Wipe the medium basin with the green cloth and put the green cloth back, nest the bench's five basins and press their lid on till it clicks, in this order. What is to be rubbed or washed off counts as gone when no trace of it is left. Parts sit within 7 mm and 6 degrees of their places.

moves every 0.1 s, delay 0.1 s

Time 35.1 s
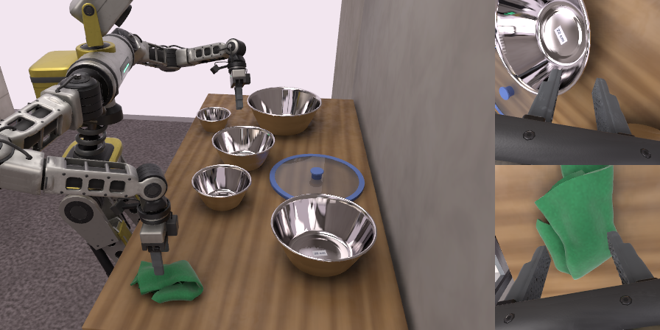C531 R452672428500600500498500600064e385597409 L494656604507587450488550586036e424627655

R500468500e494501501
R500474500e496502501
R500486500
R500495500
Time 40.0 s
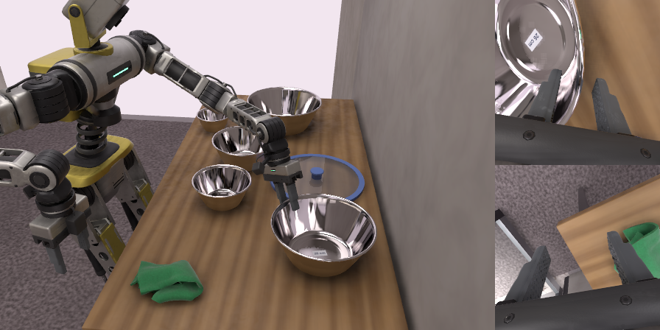C531 R410657413500600500533500594064e339597420 L530674478525591468444541572036e477626556

L500500500500499500465
hold
L500500500500500500500
hold
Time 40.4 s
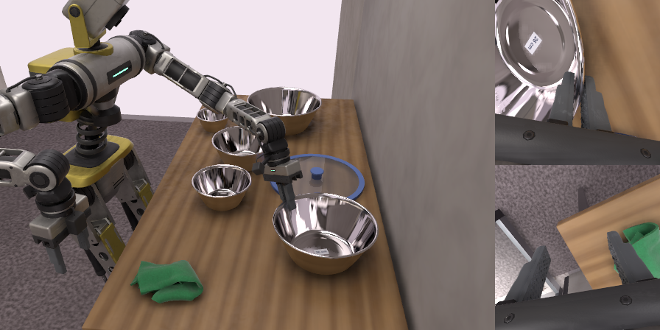C531 R410657413500600500533500594064e339597420 L530674477525591468444541572010e477626555

L500498500
L500485500498500498500e502503505
L501468499495500496500
L501454498493500495500
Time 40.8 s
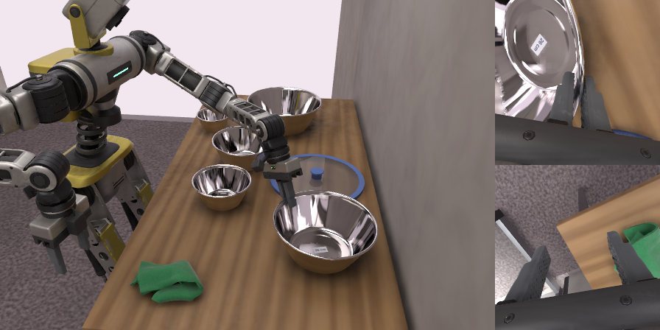C531 R410658413500600500533500594064e339598420 L530668477527590465445544571010e478626558

L502445499492500494500
L502441499491499493500
L501443504491498493500e508494515
L501451517492493494500
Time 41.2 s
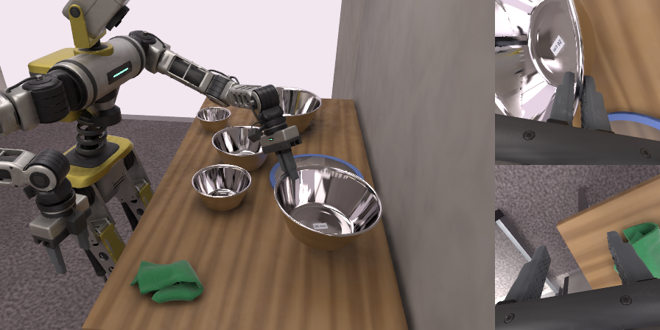C531 R410658413500600500533500594064e339598420 L531648477534584457448555566010e481623562

L501460532493488495500
L500476544496484496500
L500490550498482498500
L499499552499481499500
